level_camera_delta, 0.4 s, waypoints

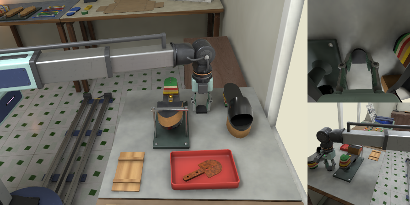R 131 610 823, 0 100 0, 100 0 -7, 39. Camera 1386, -5 57 82, 100 8 0

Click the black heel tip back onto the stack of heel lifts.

R485364495500500500491
